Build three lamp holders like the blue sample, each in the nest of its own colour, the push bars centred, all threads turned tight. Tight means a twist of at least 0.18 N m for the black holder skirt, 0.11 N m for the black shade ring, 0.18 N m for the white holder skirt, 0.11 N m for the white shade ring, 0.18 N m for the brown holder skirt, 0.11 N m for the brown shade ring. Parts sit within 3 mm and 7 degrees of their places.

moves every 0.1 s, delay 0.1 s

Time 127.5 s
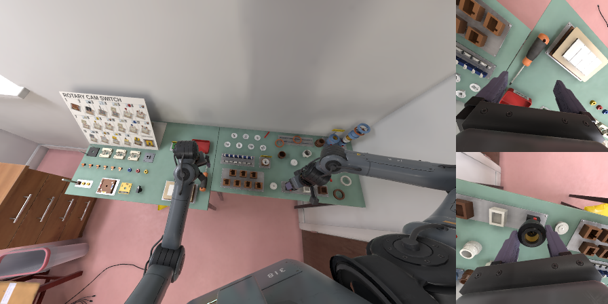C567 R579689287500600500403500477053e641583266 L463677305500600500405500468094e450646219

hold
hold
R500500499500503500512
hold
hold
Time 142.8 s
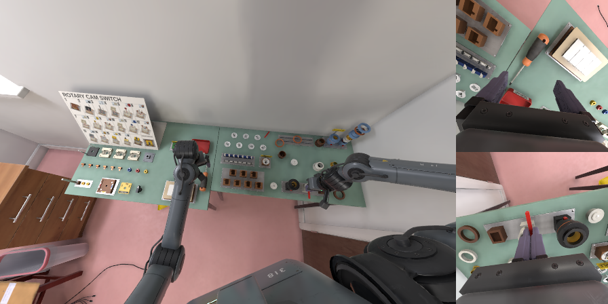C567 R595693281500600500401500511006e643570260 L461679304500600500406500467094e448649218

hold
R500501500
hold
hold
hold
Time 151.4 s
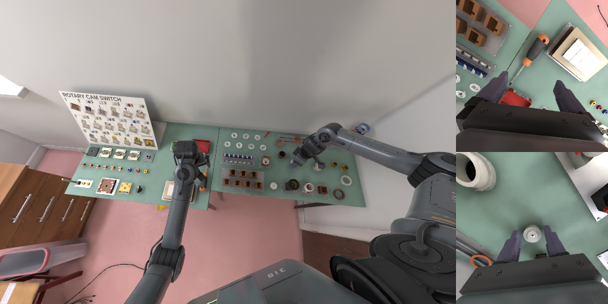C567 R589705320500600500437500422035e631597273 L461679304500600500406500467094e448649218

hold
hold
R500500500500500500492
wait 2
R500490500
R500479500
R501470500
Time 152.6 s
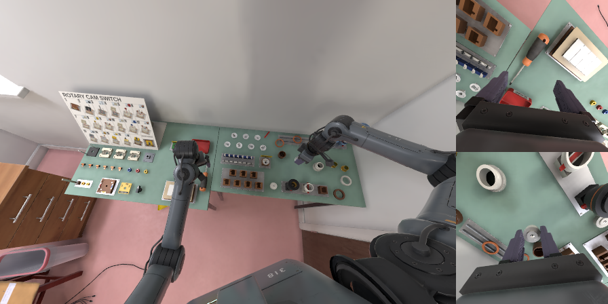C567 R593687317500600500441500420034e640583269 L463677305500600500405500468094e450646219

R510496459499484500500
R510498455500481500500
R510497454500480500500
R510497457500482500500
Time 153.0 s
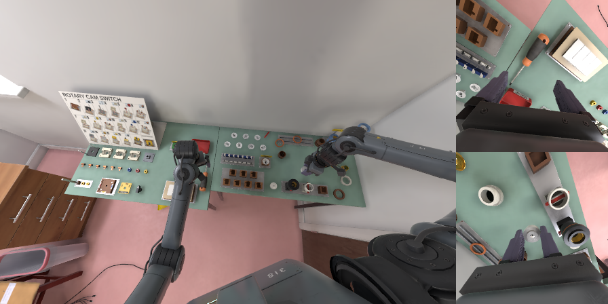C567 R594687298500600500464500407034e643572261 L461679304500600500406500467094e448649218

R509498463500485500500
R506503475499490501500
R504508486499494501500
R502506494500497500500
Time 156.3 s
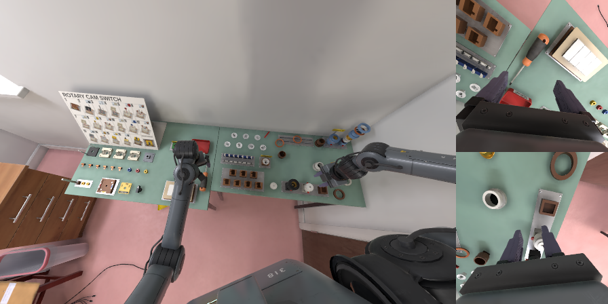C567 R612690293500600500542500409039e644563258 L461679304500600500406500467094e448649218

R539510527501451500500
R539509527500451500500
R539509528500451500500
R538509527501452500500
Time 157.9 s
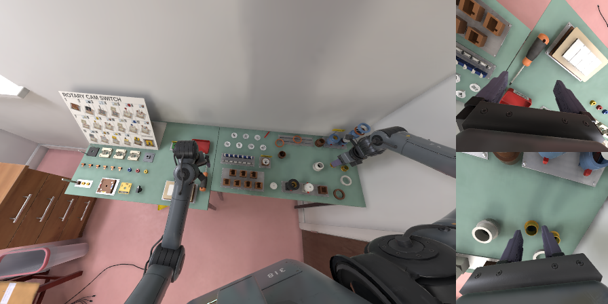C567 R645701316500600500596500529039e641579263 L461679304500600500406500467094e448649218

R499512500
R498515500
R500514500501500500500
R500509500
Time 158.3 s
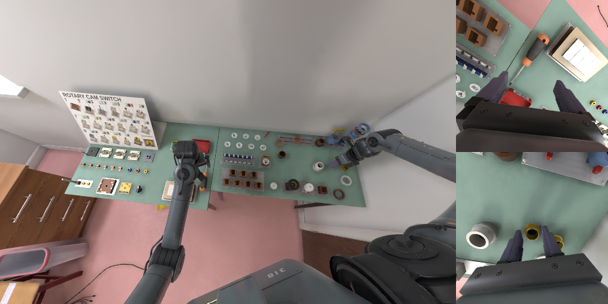C567 R645707316500600500596500529039e640584264 L461679304500600500406500467094e448649218

hold
R500500501
R500500501500500500482
R500500500
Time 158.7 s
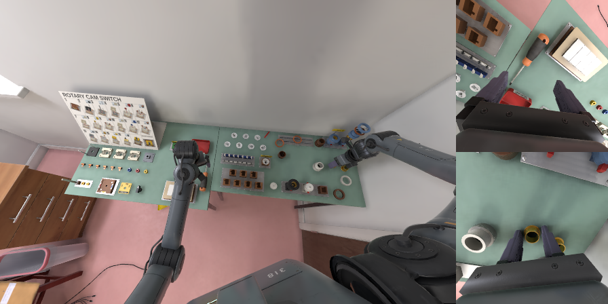C567 R648705317500600500596500529039e643582264 L463677305500600500405500468094e450646219

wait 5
R500500500500500500494
hold
hold
R499490500
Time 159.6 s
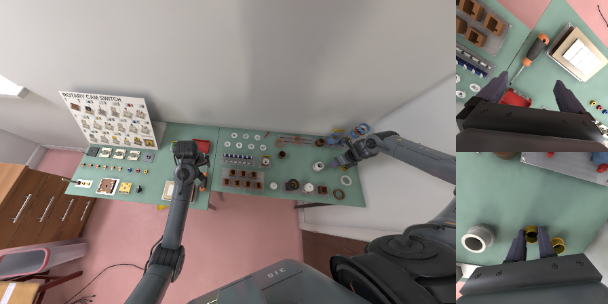C567 R645707316500600500596500529026e640585264 L461679304500600500406500467094e448649218

R498481499500498500500
R493478494500493500500
R484481488500487500500
R475485482500480500500
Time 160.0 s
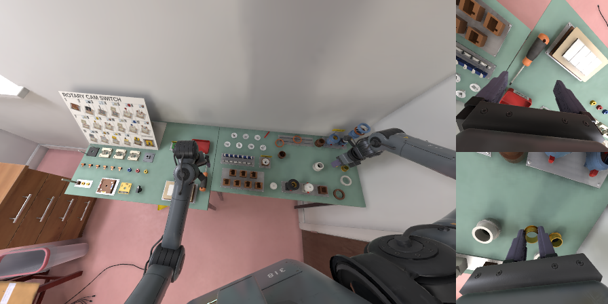C567 R645697315500600501593500536026e645572262 L463677305500600500405500468094e450646219

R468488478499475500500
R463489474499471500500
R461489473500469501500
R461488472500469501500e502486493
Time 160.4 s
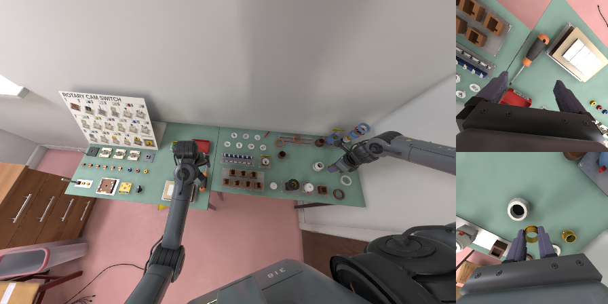C567 R628694304501600500571499570026e643565259 L461679304500600500406500467094e448649218

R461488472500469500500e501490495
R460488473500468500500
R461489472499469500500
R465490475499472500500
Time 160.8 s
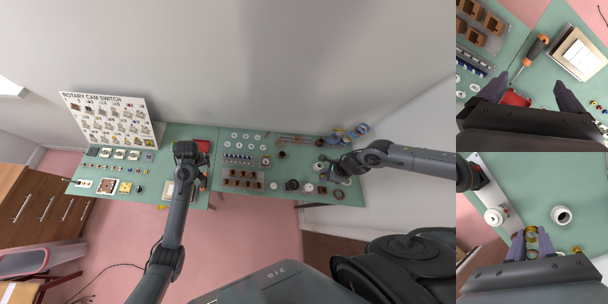C567 R610689292500600501530499595026e644561258 L461680304500600500406500467094e448649218

R471493479500477500500
R480502486500484501500
R488510492500490501500
R494508496
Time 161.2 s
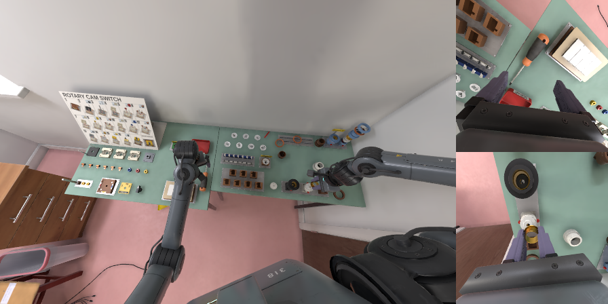C567 R599688284500600500500500600026e643564259 L461680304500600500406500467094e448649218

R498503499
hold
hold
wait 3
R500503500
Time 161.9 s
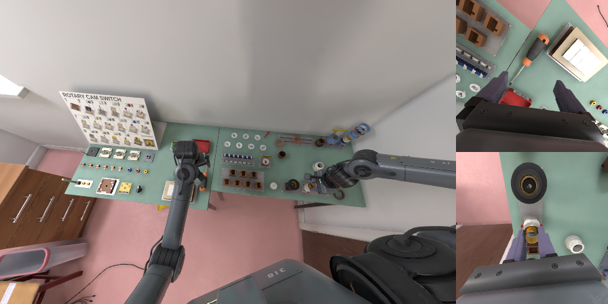C567 R598689284499600500498500600026e643565259 L461680304500600500406500467094e448649218

R500507499499499499500
R500508499
R500507500
hold
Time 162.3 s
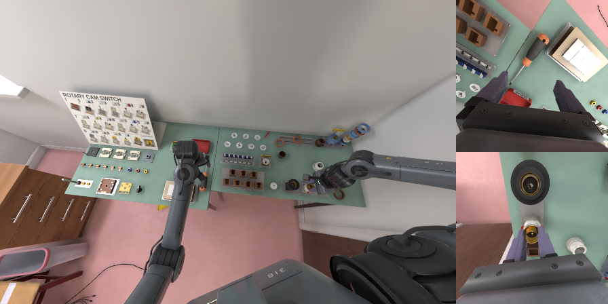C567 R598692283500600499497501600026e643568260 L461680304500600500406500467094e448649218

R500501500
hold
hold
hold
R500500500500500500510
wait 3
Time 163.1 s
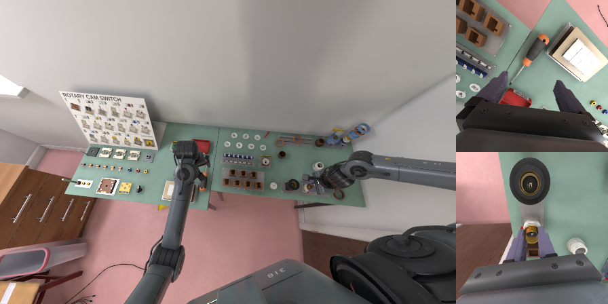C567 R598693283500600500497500600036e643568260 L461680304500600500406500467094e448649218

hold
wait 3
R500491501500500500524
R502482503500501500500
R508481510
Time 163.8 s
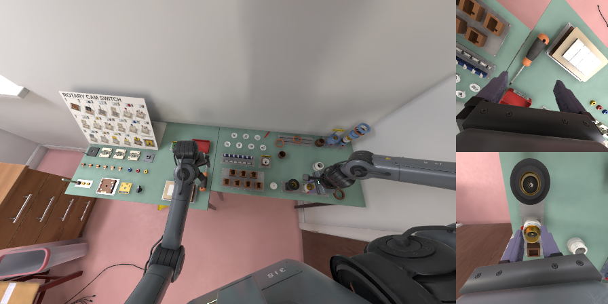C567 R598690284500600500497500600036e643565259 L461680303500600500406500467094e448649218

R514485517500502500500
R521492526500503500500
R526497534500504500500
R529500538500505500500
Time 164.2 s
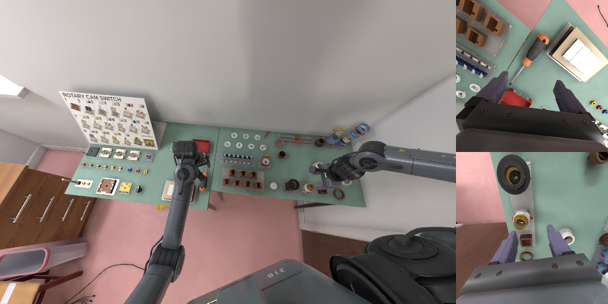C567 R605685293500600500501500600060e643561258 L461680303500600500406500467094e448649218

R529500539500505500500
R526501534500504500500
R522504529500503500500
R515513521500502500500
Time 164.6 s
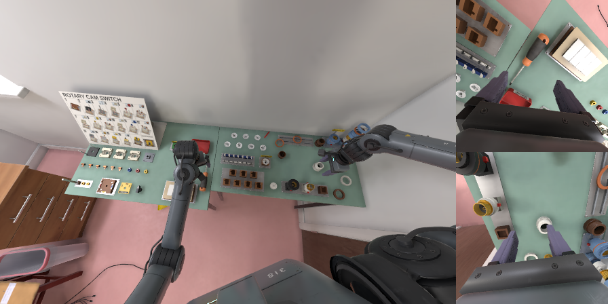C567 R619682308500600500508500600060e646562260 L463677305500600500405500468094e450646219

R509522512
R504526505501501499500
R502524501
R500514500
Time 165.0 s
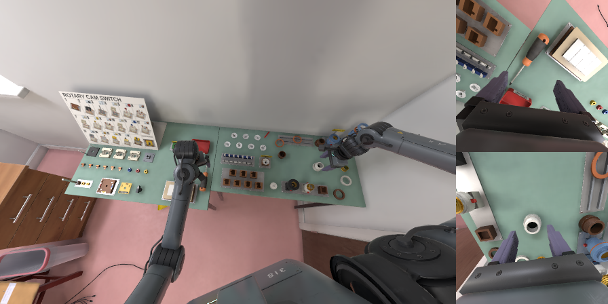C567 R624690314500600500510500599060e645572263 L463677305500600500405500468094e450646219

R500504499500500500500
hold
hold
R500500500
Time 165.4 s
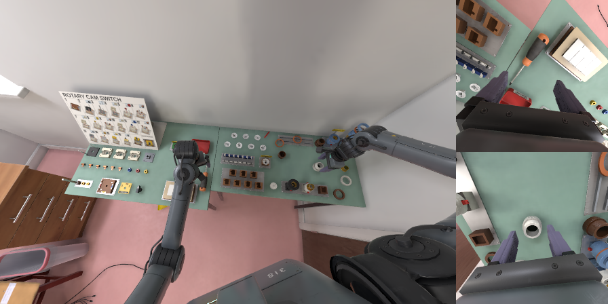C567 R624694314500600500510500599060e644574263 L463677305500600500405500468094e450646219

hold
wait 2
R500505500
R500511501
R500516500
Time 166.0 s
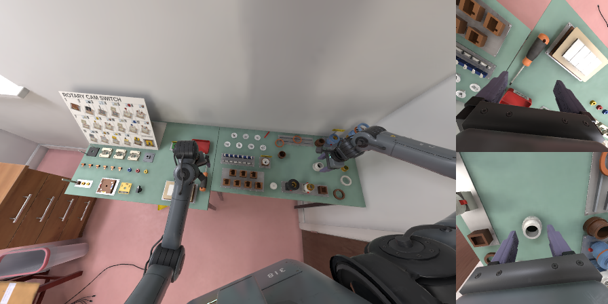C567 R624696314500600500510500599060e644576263 L463677305500600500405500468094e450646219

R500518500
R500518500
R500516500
R500509500
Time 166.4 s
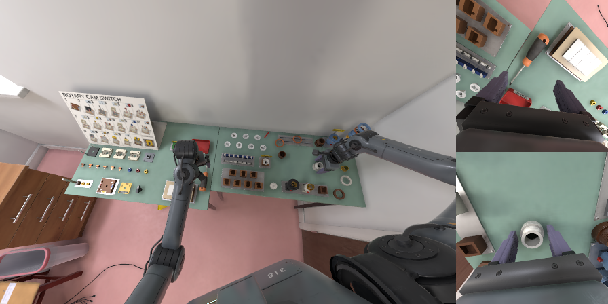C567 R621707313500600500510500600060e640585264 L461680304500600500406500467094e448649218

hold
R501500501
R500500501500500500476
hold
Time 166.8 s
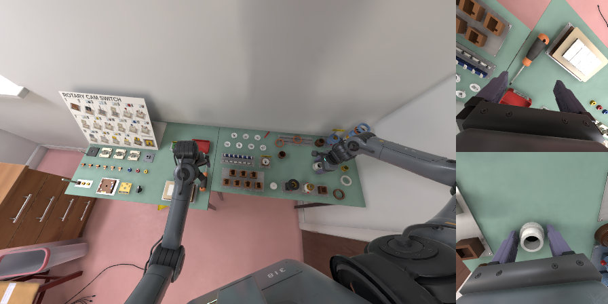C567 R624705314500600500510500599060e642583264 L463677305500600500405500468094e450646219

hold
hold
hold
hold
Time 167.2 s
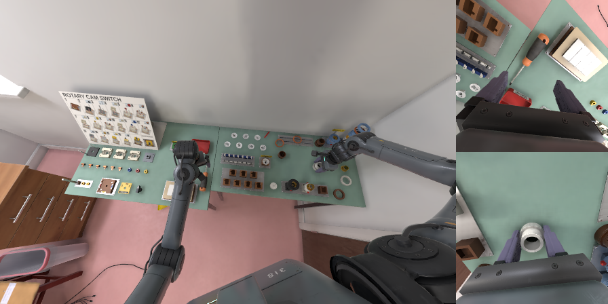C567 R621707313500600500510500600046e640586264 L461680304500600500406500467094e448649218

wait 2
R500488500
R500474500
R501462500
R500457498
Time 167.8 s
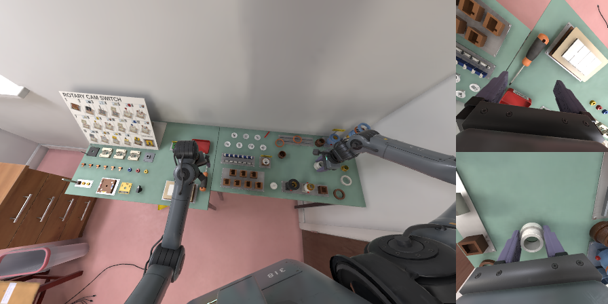C567 R621702314500600500510500600046e641581263 L461680304500600500406500467094e448649218

R495463493500498499500
R489473486500495498500
R481485477499491496500
R476493468499487495500
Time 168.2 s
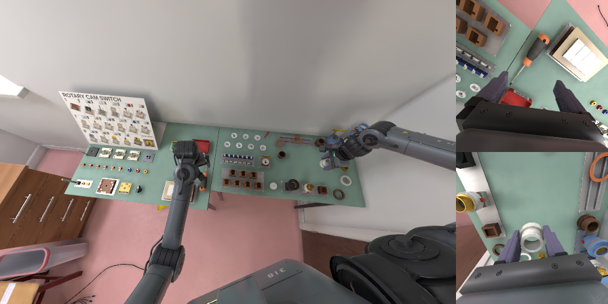C567 R621682310503600500505499600046e645563261 L463677305500600500405500468094e450646219

R471497461500485494500
R469497459501484493500
R470497462501485494500
R474499467501487495500
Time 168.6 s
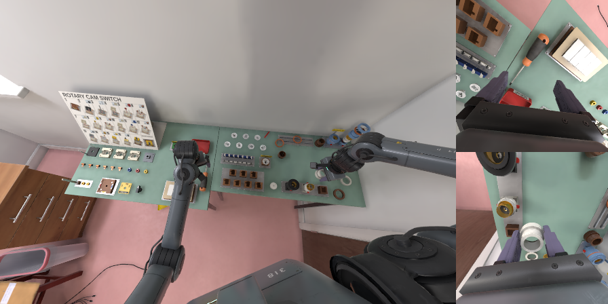C567 R605683293512599503481499598046e643565260 L461680303500600500406500467094e448649218

R482505477500491496500
R490511487500495498500
R496509494
R499503498
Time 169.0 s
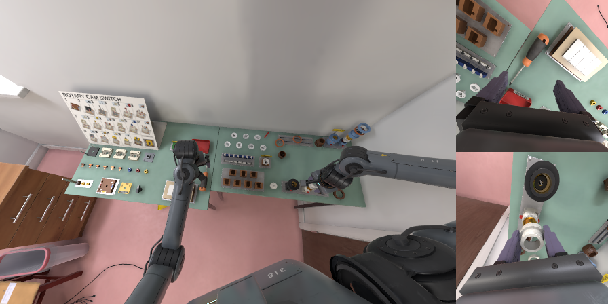C567 R598686284516599505470500595046e643572261 L461680304500600500406500467094e448649218

hold
hold
hold
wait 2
R501504500
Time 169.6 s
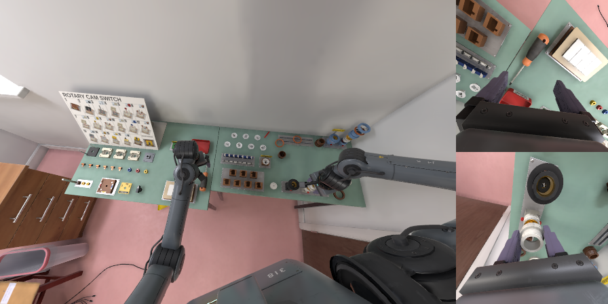C567 R598686283516599505470500595046e643572261 L461680304500600500406500467094e448649218

R501509500
R500511500
R500509500
R500507500
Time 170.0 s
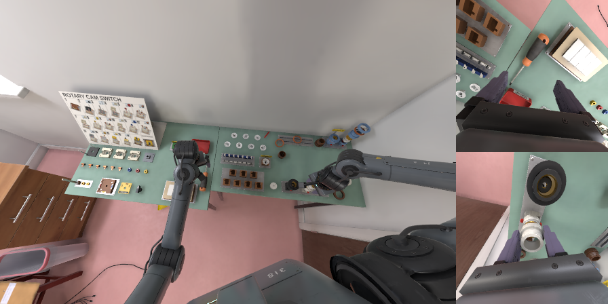C567 R598690284516599505470500595046e642574261 L461680303500600500406500467094e448649218

R500505500
R501502500
R502502500
R502502500499500502500
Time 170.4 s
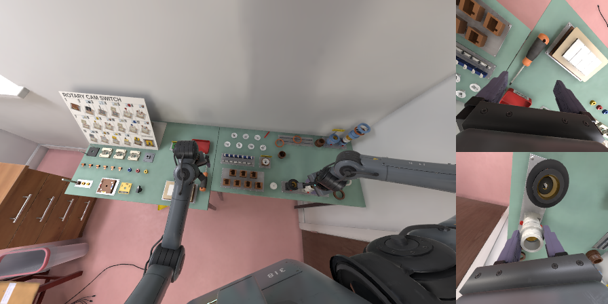C567 R601688284516599505470500595046e645572262 L463677305500600500405500468094e450646219

R501503500498500505500
R501504500498500507500
R501504500498500507500
R500505500498500507500
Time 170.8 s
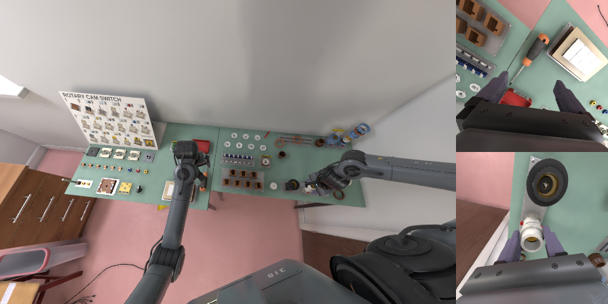C567 R601689284508600502470501595046e645567261 L463677305500600500405500468094e450646219

R499506500499500507500
R500505500500500505500
hold
hold
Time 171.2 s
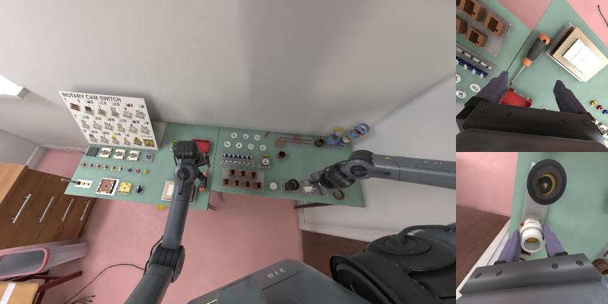C567 R601689284500600500470501595046e645564260 L464677305500600500405500468094e450646219

R499499500
R499495500501500499500
R500492499502500494500
R500490500504500489500
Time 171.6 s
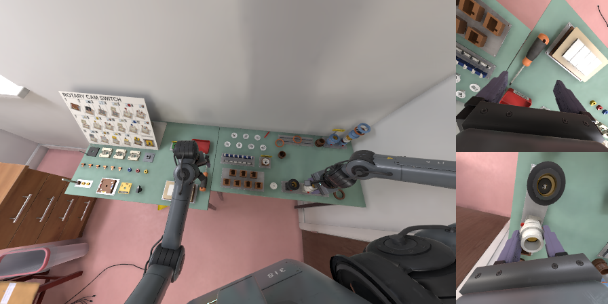C567 R601688284502600501470500595046e646564260 L463677305500600500405500468094e450646219

R500491500505500486500
R500492501505500486500
R500494501503500491500
hold
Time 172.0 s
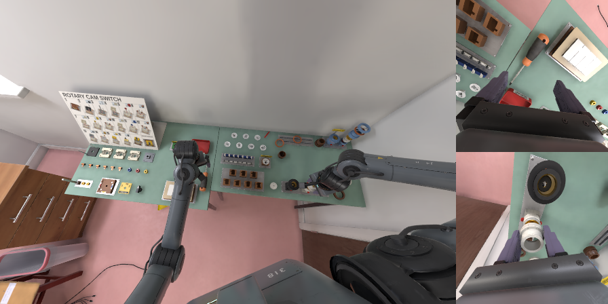C567 R598687284521598508469499595046e642575262 L461680304500600500406500467094e448649218

hold
hold
hold
hold
hold
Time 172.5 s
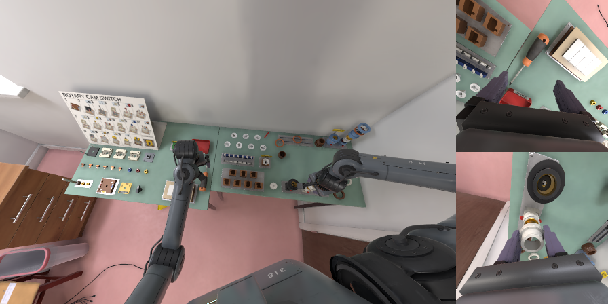C567 R598686284522597508470499595046e642576262 L461680304500600500406500467094e448649218

R500505500
R500509500
R500510500
R500509500
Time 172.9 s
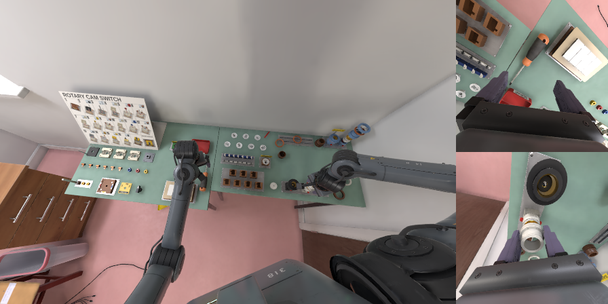C567 R598689284522597508470499595046e642578262 L461680303500600500406500467094e448649218

R500507500
R500505500
R501503500
R503501500
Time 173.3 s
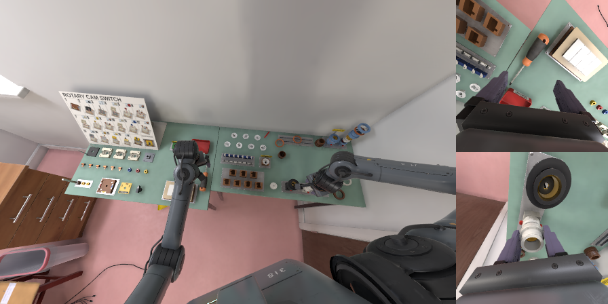C567 R598692284522597508470499595046e642580262 L461680304500600500406500467094e448649218

R502501500499500503500
R501502500498500505500
R500502500497500507500
R500502500498500507500
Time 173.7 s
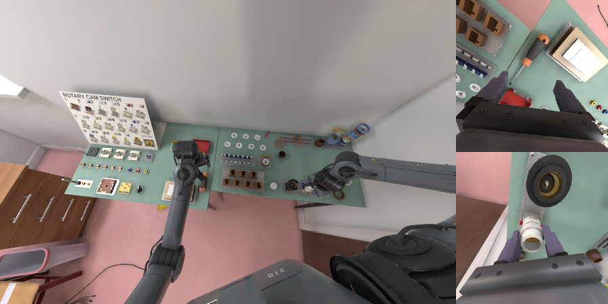C567 R601690284515599505470500595046e645572262 L463677305500600500405500468094e450646219

R499503500498500507500
R499503500498500507500
R499502500499500505500
hold
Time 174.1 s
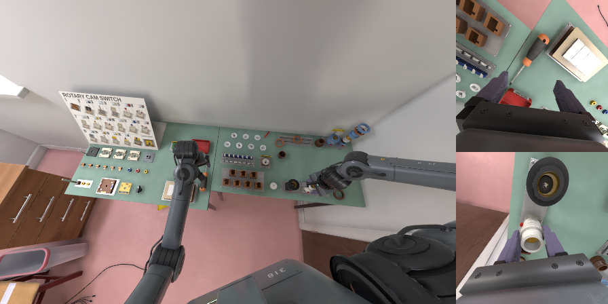C567 R601690284505600502470499595046e645567261 L463677305500600500405500468094e450646219

hold
R500504500
R500506500
hold
